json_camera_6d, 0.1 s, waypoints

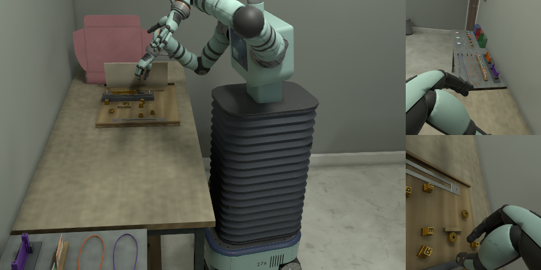R -272 -254 2062, -19 80 57, -66 33 -67, 10, tips 13 24 104, 13 55 105, 5 37 62. L -161 -307 1462, -79 56 25, -23 -65 72, 81, tips 13 10 103, 18 -89 104, 3 -89 105. Base. Camera 860, 2 -89 -46
{"right": {"position": [-0.272, -0.254, 2.062], "rotation": [0.725, 0.509, -0.464, -0.662, 0.327, -0.675], "gripper": 0.010, "thumb": [0.013, 0.024, 0.104], "index": [0.013, 0.055, 0.105], "middle": [0.005, 0.037, 0.062]}, "left": {"position": [-0.161, -0.307, 1.462], "rotation": [-0.563, -0.517, -0.645, -0.232, -0.651, 0.723], "gripper": 0.081, "thumb": [0.013, 0.010, 0.103], "index": [0.018, -0.089, 0.104], "middle": [0.003, -0.089, 0.105]}, "base": [0.000, 0.000, 0.000]}

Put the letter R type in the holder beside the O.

{"right": {"position": [-0.269, -0.198, 2.084], "rotation": [0.844, 0.486, -0.228, -0.448, 0.403, -0.798], "gripper": 0.009, "thumb": [0.013, 0.024, 0.104], "index": [0.013, 0.054, 0.105], "middle": [0.005, 0.037, 0.062]}, "left": {"position": [-0.161, -0.307, 1.461], "rotation": [-0.562, -0.517, -0.646, -0.231, -0.651, 0.723], "gripper": 0.081, "thumb": [0.013, 0.010, 0.103], "index": [0.018, -0.089, 0.104], "middle": [0.003, -0.089, 0.105]}, "base": [0.000, 0.000, 0.000]}
